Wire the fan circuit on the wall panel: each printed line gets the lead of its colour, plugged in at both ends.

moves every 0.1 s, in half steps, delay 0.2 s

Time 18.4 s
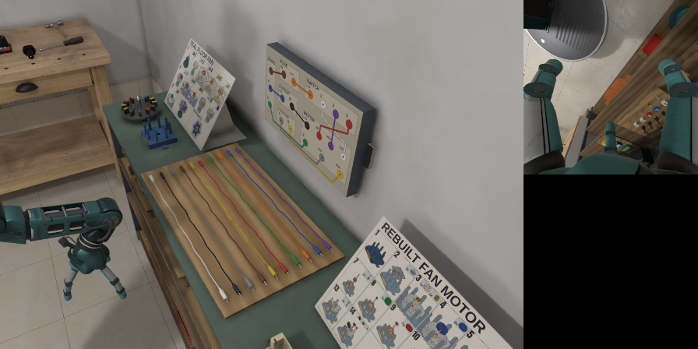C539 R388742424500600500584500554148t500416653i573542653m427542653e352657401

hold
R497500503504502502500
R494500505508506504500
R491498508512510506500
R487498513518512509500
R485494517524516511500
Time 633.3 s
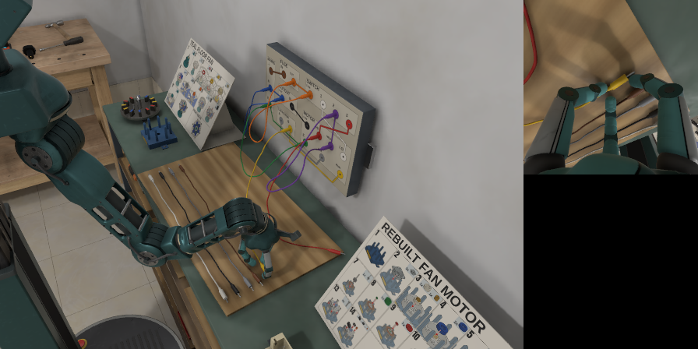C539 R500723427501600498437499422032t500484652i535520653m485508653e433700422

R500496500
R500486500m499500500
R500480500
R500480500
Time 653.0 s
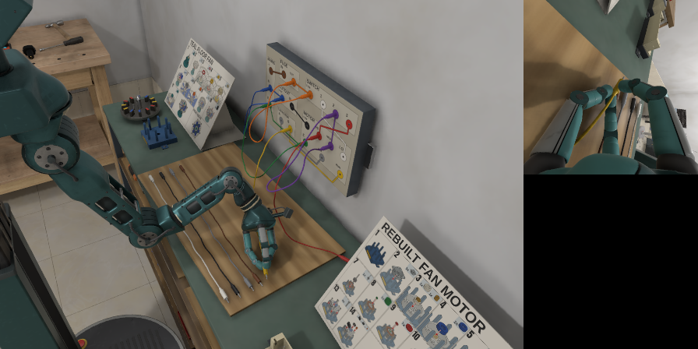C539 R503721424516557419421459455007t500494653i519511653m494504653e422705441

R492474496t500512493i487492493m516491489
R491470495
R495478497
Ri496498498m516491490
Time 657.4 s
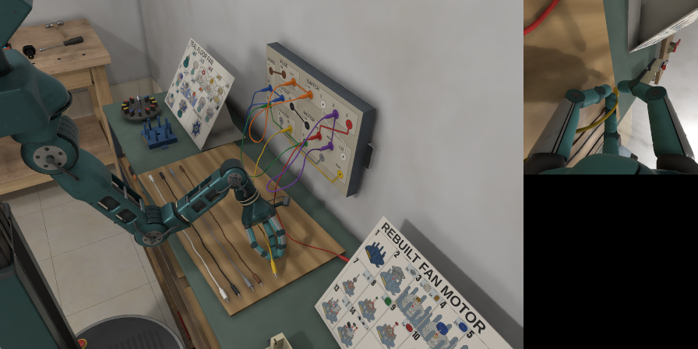C539 R509716429539557428470433432009t500492652i518511653m492505653e426703440

R496520495
R493520488
R489512483
R486506480
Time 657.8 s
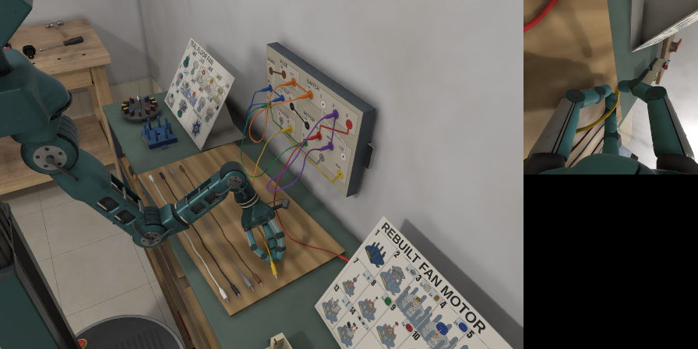C539 R509719429539557428470433432010t500492652i519511653m492505653e425704440

R488504482
R493502488
hold
hold
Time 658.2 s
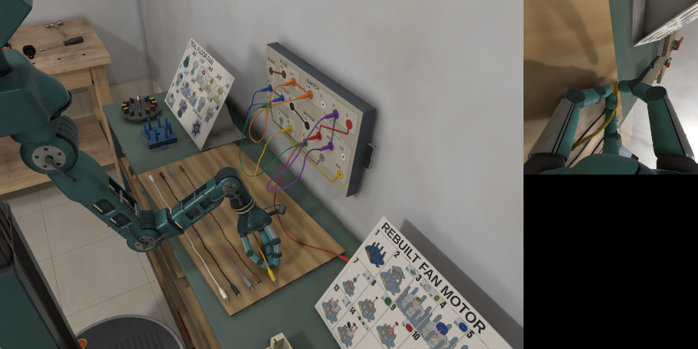C539 R506720425539557428470433432010t500492652i519511653m492505653e422705438

hold
hold
hold
hold
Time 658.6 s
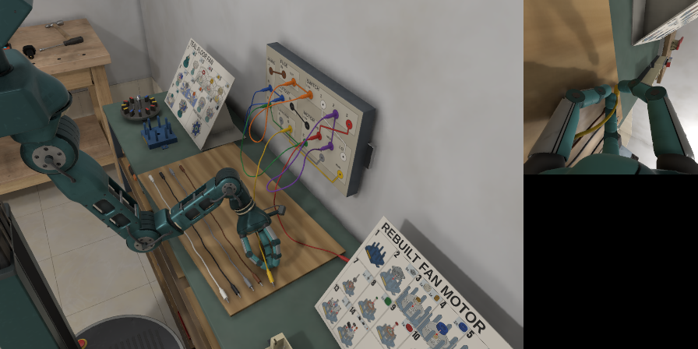C539 R506720425539557428470433432010t500492652i519511653m492505653e422706438

hold
hold
hold
hold
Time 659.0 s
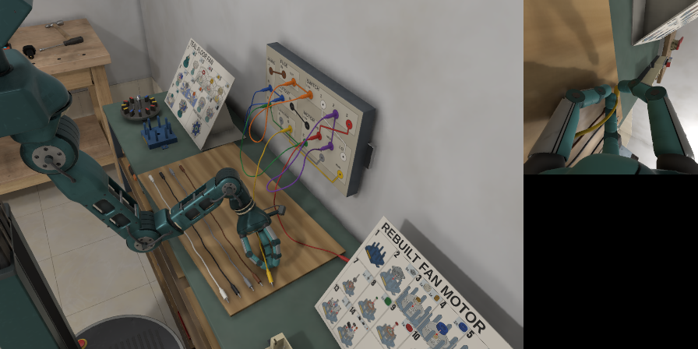C539 R506720425539557428470433432010t500492652i519511653m492505653e422706438

hold
R501498504504502502500
R502498509511504504500
R503498510518506506500
R504496512525508508500
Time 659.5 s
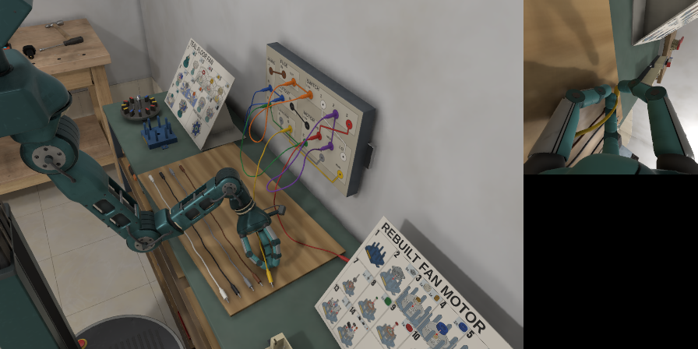C539 R506720425539558428470434431010t500492652i519511653m492505653e422705438

R507496515529510510500
R507496518533510512500
R507498518534510514500
R506498513534512514500
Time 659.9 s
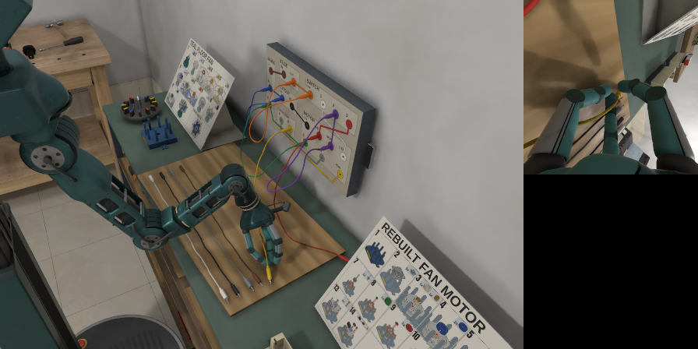C539 R507720428532571437469445423010t500492652i519511653m492505653e428703437

R506498511534512514500
R505498509534512514500
R503498507536512512500
R505500506534510511500
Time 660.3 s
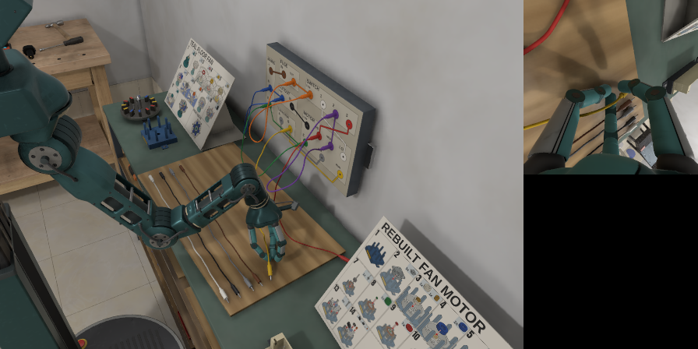C539 R508720432520587454467462414010t500492652i519511653m492505653e435699435

R505500506533510512500
R505500506533510512500
R502500506530510512500
R501500504526510510500
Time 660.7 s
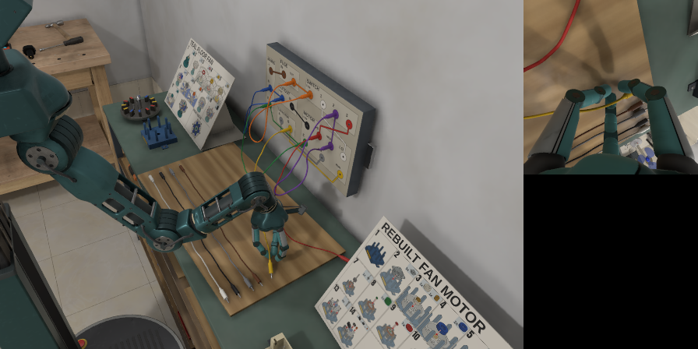C539 R509720434510597476462482409010t500492652i519511653m492505653e440696429

R501500504519506508500
R503500503514504504500
hold
hold
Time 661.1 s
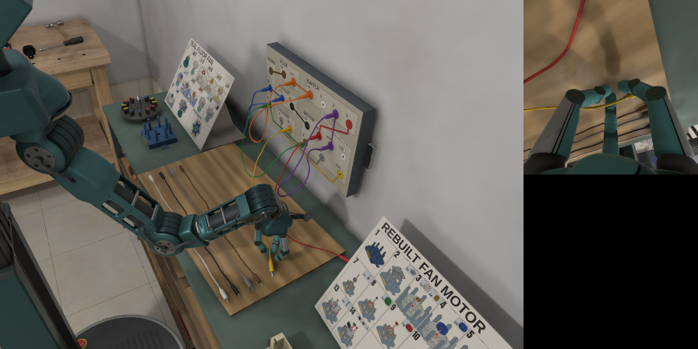C539 R509721435502600495457496410010t500492652i519511653m492505653e442694425

hold
R500500500500500500500t500496499i503502499m497502500
hold
Rt500495500m497502500
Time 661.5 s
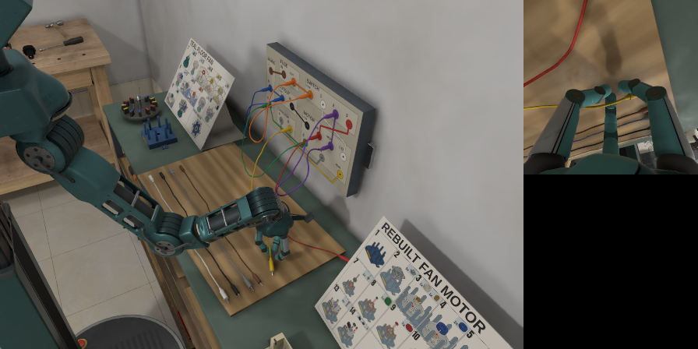C539 R509721436501600498456499410010t500492652i519511653m492505653e442694424

Rt500495501i504502500m497502500
Ri504503500m497502500
Ri505503501m497502500
Ri505503500m497502499
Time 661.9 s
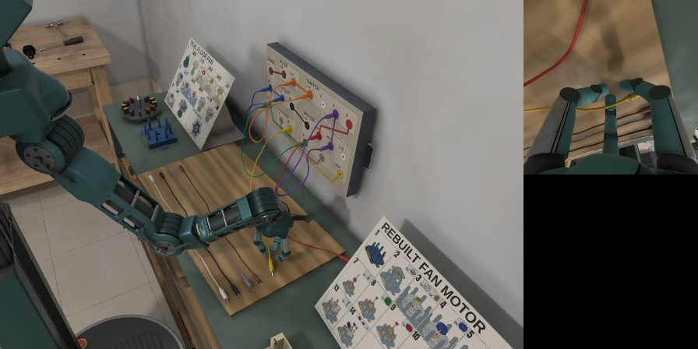C539 R509721436501600498456499410018t500486652i522513652m488507653e442694424

Ri505503500m497502499
Ri505503500m497502499
Ri505503500m496502500
Ri506503501m495503501
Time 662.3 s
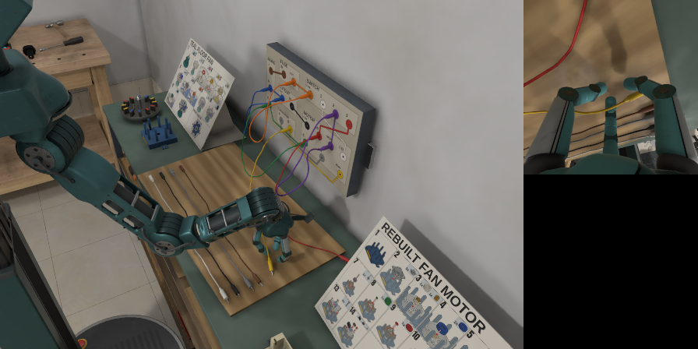C539 R509721436501600498456499410027t500484652i528516652m485509652e442694424

Rm495503501
Ri503502500m495503501
Rm495503501
Rm495503501
